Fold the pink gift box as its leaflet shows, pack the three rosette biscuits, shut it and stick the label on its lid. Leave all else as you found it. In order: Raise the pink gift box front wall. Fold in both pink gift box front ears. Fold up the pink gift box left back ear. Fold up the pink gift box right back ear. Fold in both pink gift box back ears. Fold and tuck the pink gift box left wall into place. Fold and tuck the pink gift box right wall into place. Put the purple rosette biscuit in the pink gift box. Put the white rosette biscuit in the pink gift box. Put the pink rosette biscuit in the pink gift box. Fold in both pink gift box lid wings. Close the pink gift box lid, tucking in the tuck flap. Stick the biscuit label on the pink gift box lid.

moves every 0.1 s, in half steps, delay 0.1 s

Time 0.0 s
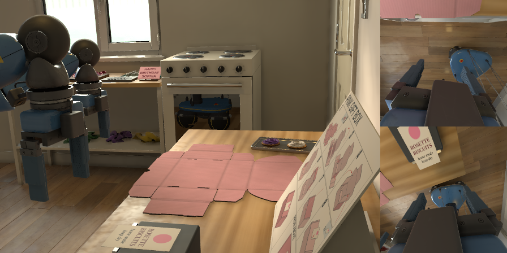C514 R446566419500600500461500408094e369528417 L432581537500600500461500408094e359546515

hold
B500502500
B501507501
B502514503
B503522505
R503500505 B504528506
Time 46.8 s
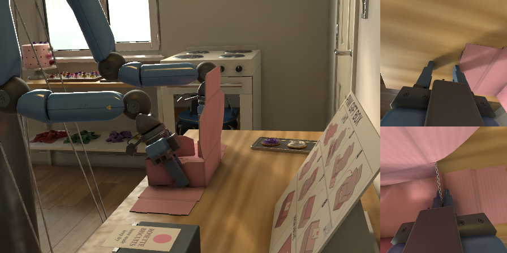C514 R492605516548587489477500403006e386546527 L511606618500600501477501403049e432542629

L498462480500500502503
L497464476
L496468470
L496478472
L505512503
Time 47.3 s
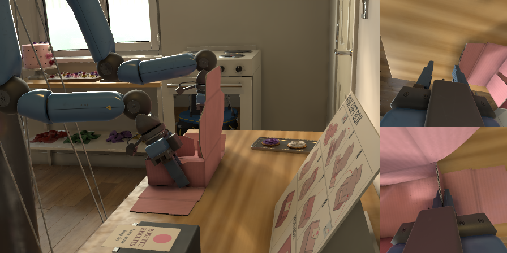C514 R492605516548587489477500403006e386545527 L510596614500600502477502403050e432542627

L511546534
L511558530498500500500
L506552511
L502532489
L499510478
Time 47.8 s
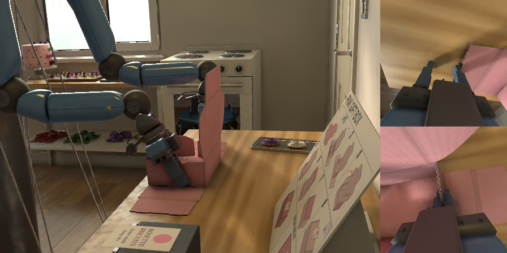C514 R492605516548587489477500403006e386546527 L511608618500600501477501403052e433542629

L497490478
L498474480
L497468476
L496468470
L492474463
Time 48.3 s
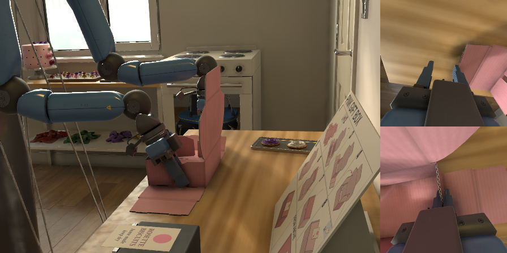C514 R492605516548587489477500403006e386545527 L510600615500600501477501403049e432542628

L491480457
L489486449
L489494447
L495498466
hold
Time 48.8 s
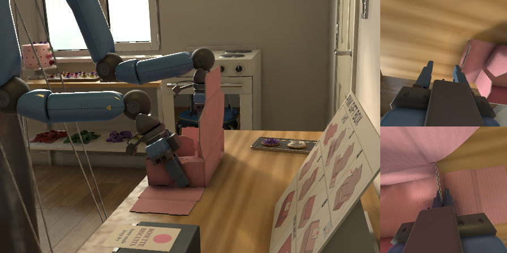C514 R492605516548587489477500403006e385546527 L507595604500600501477501403052e431542625

hold
hold
hold
hold
L497490476496500501500
L492476455493500504500
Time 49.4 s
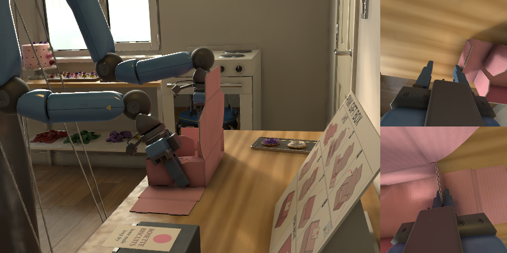C514 R492605516548587489477500403006e385546527 L507595604500600500477500403052e431542625

L490470445489500504500
L490468443486500503500
L489472439486500503500
L489482437487500505500
L488494433487500505500
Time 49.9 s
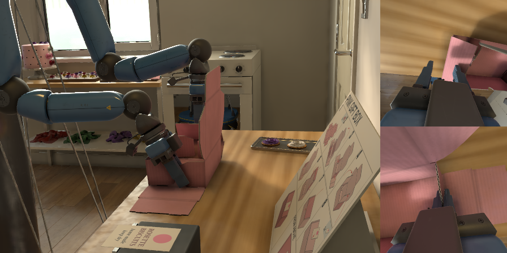C514 R492605516548587489477500403006e386546527 L503586588497599489478488403052e432541622

L488504433487500505500
L488514433487500505500
L491522439486500503495
L496526454491498494500
L502528471496496482500
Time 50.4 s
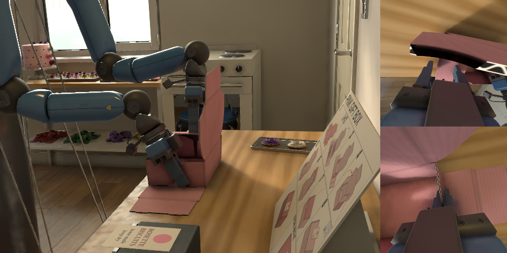C514 R492605516548587489477500403006e386546527 L500588571495597477478476405052e431541620

L507526486500496473495
L509520496505494468500
L511518502507494466495
L513516503507494466500
L515516503507496466495
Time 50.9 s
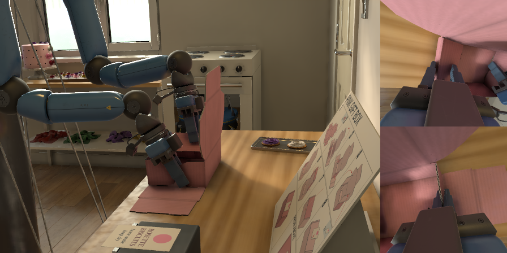C514 R492605516548587489477500403006e386546527 L501593569524595480477485404038e419544624

L515514501507498466500
L513516503509498465495
L514518507509498467500
L514520509509498467495
L514520509510500469500
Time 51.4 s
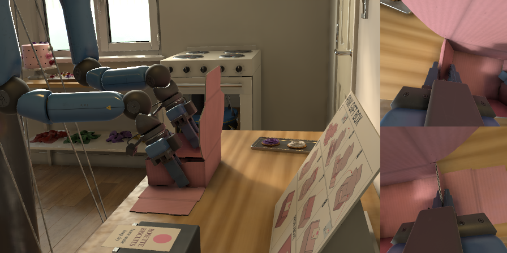C514 R492605516548587489477500403006e386545527 L503596569554583487477499403026e410545629

R500528500498500500500 L512518508506500480495
hold
L507512505504498499495
L507512505504498501500
L507510505504498501495
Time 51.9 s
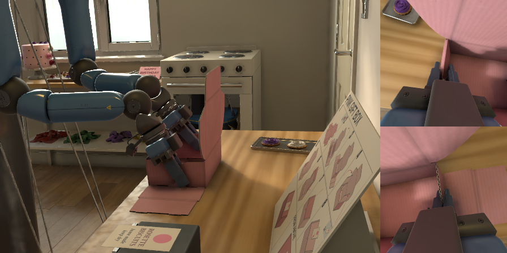C514 R492605516548587489477500403006e386545527 L504597570564576488477505403021e408546631

hold
L507510503504498501505
hold
L507508503504498501505
hold
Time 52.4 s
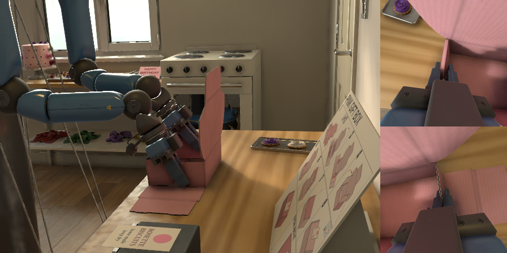C514 R492605516548587489477500403006e386546527 L504597570563576488477504403019e408546631

L507508503
L507508503504498501505
hold
hold
L506508501504498499505
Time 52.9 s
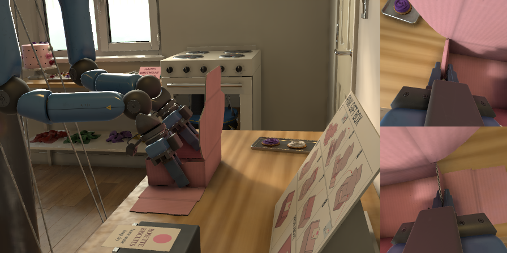C514 R492605516548587489477500403006e386546527 L504598571563577488477505403018e408546631

hold
hold
L506506501504498501505
hold
hold
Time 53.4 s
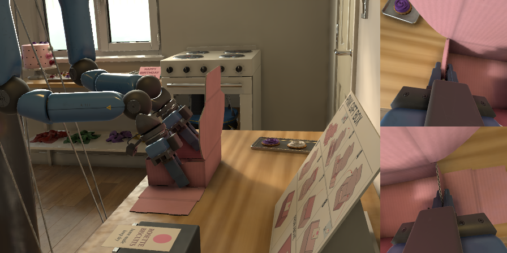C514 R492605516548587489477500403006e386546527 L504598571563577489477505403017e408546631

L506506501502498500505
hold
L506506499504498499505
hold
hold
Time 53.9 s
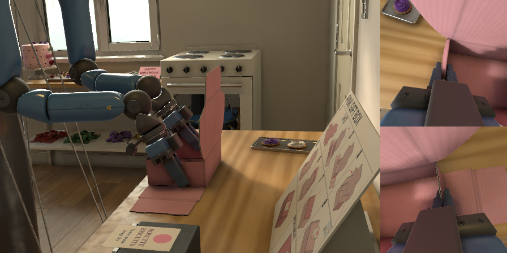C514 R492605516548587489477500403006e386546527 L504598571563577488477505403015e408546631

hold
hold
L506506499502498500505
hold
hold
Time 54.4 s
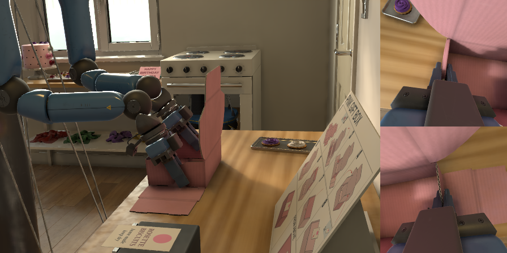C514 R492605516548587489477500403006e386546527 L504598571563577488477504403015e408546631

hold
hold
L506514499
L506522499
L506532499504498501500
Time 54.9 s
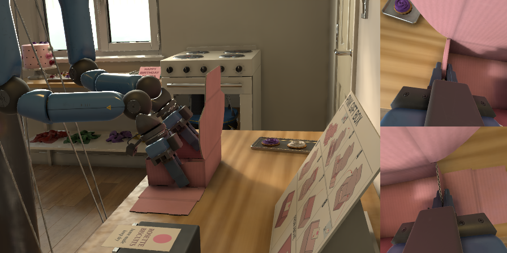C514 R492605516548587489477500403006e386545527 L504598571564576488477504403015e408545631

R500528500 L506538499
L504538499
L504536499
L504538499
L506540499
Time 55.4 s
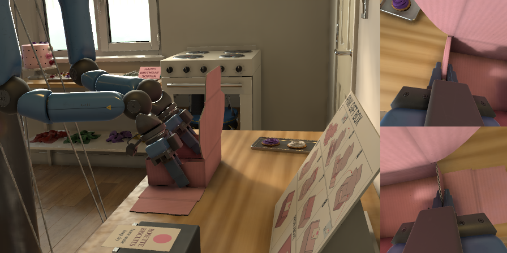C514 R492605516548587489477500403007e386545527 L504601571563577488477504403015e409545630

L506542499
L506544499
hold
L507540496503502493510
L507538496503500493508
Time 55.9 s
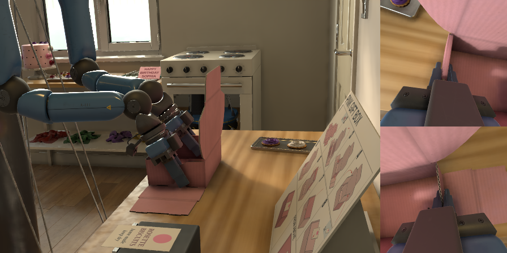C514 R492605516548587489477500403007e386545527 L504602571561578489478504403015e410545630

hold
hold
hold
hold
L508532500502494491505
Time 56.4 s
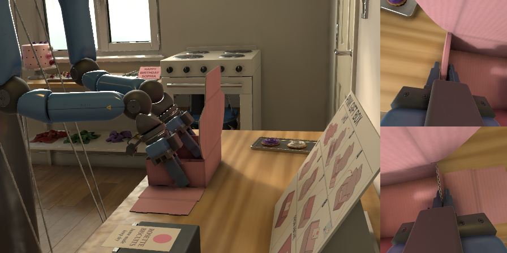C514 R492605516548587489477500403007e386545527 L503602571560579488475504403023e410545630

L508518500
L509502502
L508500500
L508502498502496491500
hold
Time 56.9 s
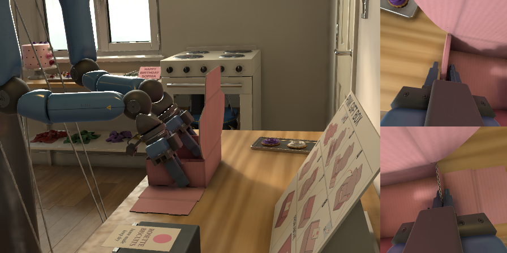C514 R492605516548587489477500403007e386546527 L504602571561578489476505403028e409546630

hold
hold
hold
R498528498500500500512 L503510497496498499495
R500528498500500500531 L503512497492498502500
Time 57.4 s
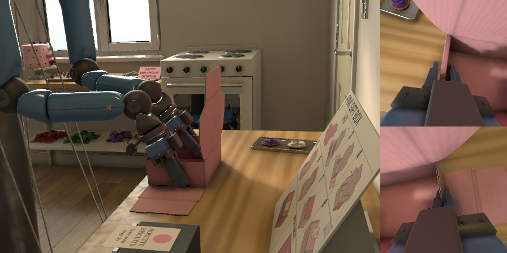C514 R492605516548587489477500403007e386546527 L504601571563577489477505403028e409546630

L503512497494498501500
hold
L504510501500500498495
hold
L504512501502498500495
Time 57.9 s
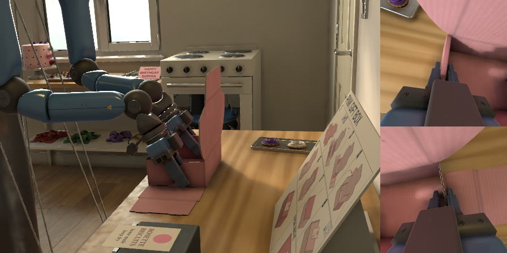C514 R493605518548587489477500403035e386546527 L504601571562577486477501403018e409546631

R490522492
R472488496 L505512497502500498495
R451450502
R453414508 L502510502500500498496
R451410502500500502507 L501510504500500498505
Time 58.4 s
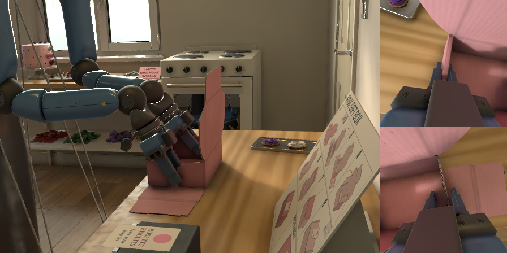C514 R486598517548587489477500403038e377546528 L504601570562577486477501403014e409546630

R464430467502500508500
R479456429503500516513
R490478406505500522500
R494494397505500525504
R492510397506500529500
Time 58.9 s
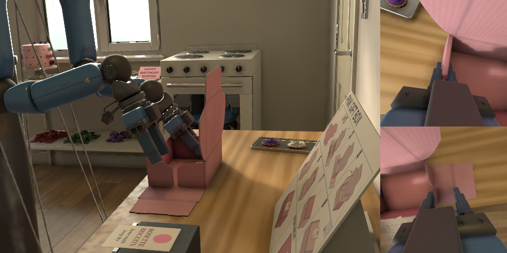C514 R479584502536593492477500403051e384546527 L504601570562577486477501403014e409546630

R490522398508502535500
R489532400508502537500
R490538404508500537500
R489558421506500527500
R491570440503500516500
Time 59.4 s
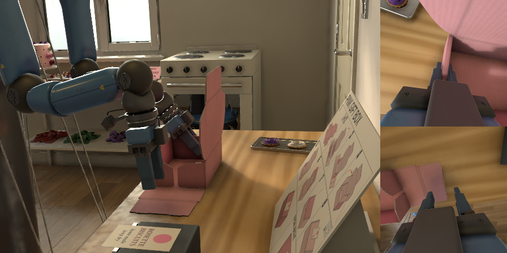C514 R476592475505600499477500403051e405541513 L504601570562577486477501403014e409546631

R493546469500500508500
R498514492498500502500
hold
hold
hold
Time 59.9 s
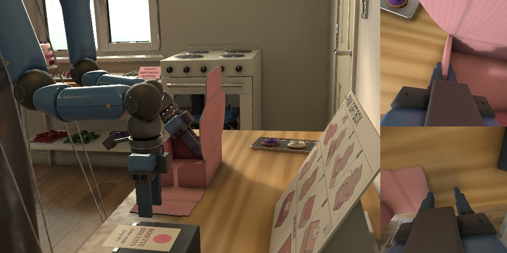C514 R475600469500600500477500403051e407540511 L504601570562577486477501403014e409546630

hold
R503522497
R505542497
R504538499
R502526502
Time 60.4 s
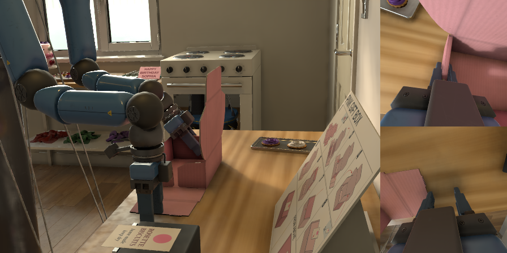C514 R476607468500600500477500403051e408540511 L504601570562577486477501403014e409546630

R504512511
R507502521
R506486519
R505468513
R504462518502500500500
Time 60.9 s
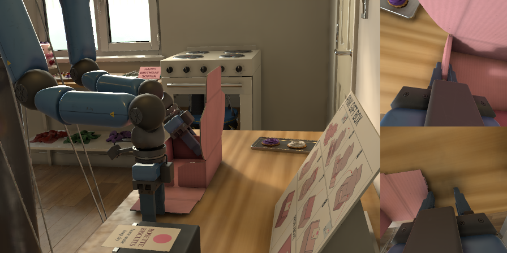C514 R476604471500600499477499403050e408540512 L504601570562577486477501403014e409546631

R505464523
R506466527
R505476525
R499510494
R491544465
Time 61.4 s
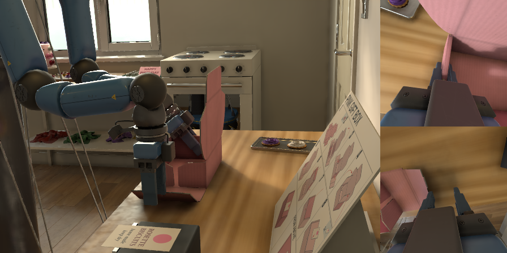C514 R477598473500600499476499403051e408541513 L504601570562577486477501403014e409546630

R491556467
R497550486
R504530509
R507508521
R504488520
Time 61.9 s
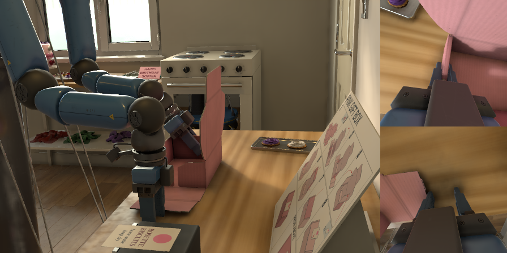C514 R476608471500600500477500403050e408540512 L504601570562577486477501403014e409546631

R504472518
R505466522
R506468527
R508474535
R511478541
